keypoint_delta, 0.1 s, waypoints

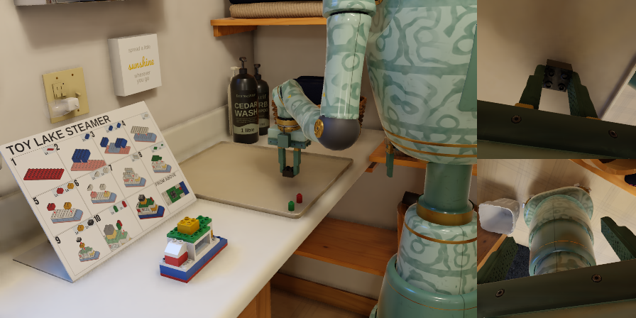R 476 508 1261, 0 100 0, 99 0 12, 110. L 123 474 1226, 0 100 1, 87 0 -50, 30. Base. Camera 522, -2 34 94, 100 5 0

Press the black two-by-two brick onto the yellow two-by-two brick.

R500500500 L463482441474501514526501483 B500500500
